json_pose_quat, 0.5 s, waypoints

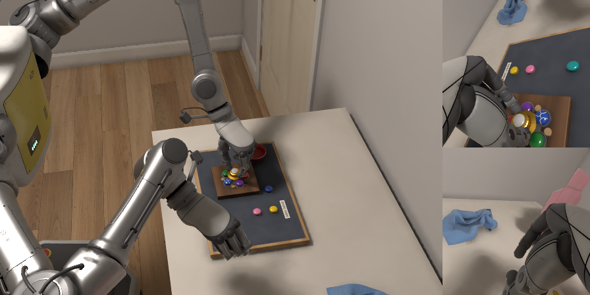R 606 -311 161, 35 -5 -93, 67 -68 29, 9, tips 17 32 122, 18 69 124, 7 47 80, -11 44 71. L 603 12 66, -2 -2 -100, -77 64 0, 12, tips 15 -30 134, 17 -68 135, 7 -48 67, -11 -46 60. Base. Camera 607 -1011 1082, -3 74 -68, 100 2 -2
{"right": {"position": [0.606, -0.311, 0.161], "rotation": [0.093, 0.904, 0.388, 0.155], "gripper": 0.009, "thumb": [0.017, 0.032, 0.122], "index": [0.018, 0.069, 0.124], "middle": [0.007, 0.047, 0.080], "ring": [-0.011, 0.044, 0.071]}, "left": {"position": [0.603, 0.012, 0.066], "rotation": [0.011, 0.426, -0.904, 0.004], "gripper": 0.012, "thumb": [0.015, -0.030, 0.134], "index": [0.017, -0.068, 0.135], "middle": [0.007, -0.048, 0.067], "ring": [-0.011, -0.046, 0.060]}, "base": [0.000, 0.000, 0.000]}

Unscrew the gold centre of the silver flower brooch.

{"right": {"rotation": [0.093, 0.904, 0.388, 0.153], "thumb": [0.016, 0.032, 0.122], "index": [0.017, 0.069, 0.124], "middle": [0.006, 0.047, 0.080], "ring": [-0.011, 0.044, 0.072]}, "left": {"position": [0.603, 0.014, 0.065], "rotation": [-0.001, 0.720, -0.694, -0.001], "gripper": 0.000, "thumb": [0.016, -0.042, 0.131], "index": [0.017, -0.058, 0.133]}}
